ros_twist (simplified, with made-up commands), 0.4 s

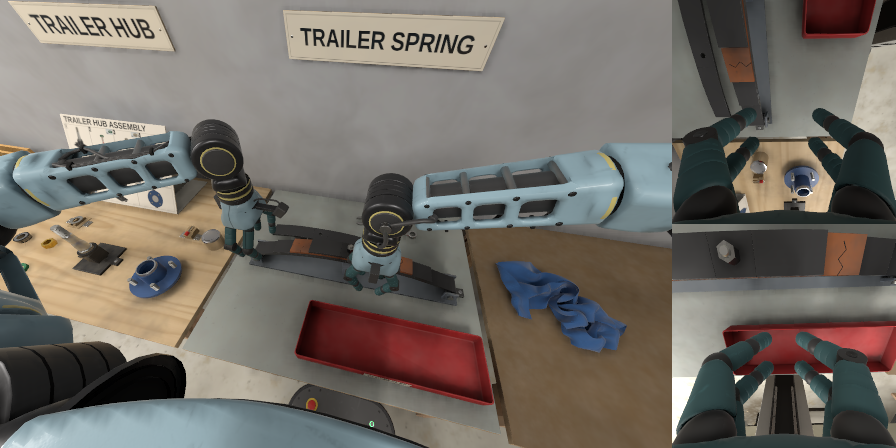R 359 1 173, 0 0 -100, 0 -100 0, 24, tips 19 -20 131, 19 20 131, -19 20 131, -19 -20 131. L 378 259 210, 0 0 -100, -100 0 0, 57, tips 19 37 131, 19 -36 131, -19 -36 131, -19 37 131. Base. Camera 130 21 611, 63 15 -76, 23 -97 0

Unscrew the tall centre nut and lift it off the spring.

right_twist: {linear: {x: -0.001, y: 0.000, z: 0.000}, angular: {x: 0.00, y: 0.00, z: 0.00}}
right_gripper: {position: 0.024}
right_thumb: {thumb_x: 0.000, thumb_y: 0.000, thumb_z: 0.000}
right_index: {index_x: 0.000, index_y: 0.000, index_z: 0.000}
right_middle: {middle_x: 0.000, middle_y: 0.000, middle_z: 0.000}
right_ring: {ring_x: 0.000, ring_y: 0.000, ring_z: 0.000}
left_twist: {linear: {x: -0.001, y: 0.000, z: 0.000}, angular: {x: 0.00, y: 0.00, z: 0.00}}
left_gripper: {position: 0.058}
left_thumb: {thumb_x: 0.000, thumb_y: 0.000, thumb_z: 0.000}
left_index: {index_x: 0.000, index_y: 0.000, index_z: 0.000}
left_middle: {middle_x: 0.000, middle_y: 0.000, middle_z: 0.000}
left_ring: {ring_x: 0.000, ring_y: 0.000, ring_z: 0.000}
cmd_vel: {linear: {x: 0.177, y: 0.107}, angular: {z: 0.057}}
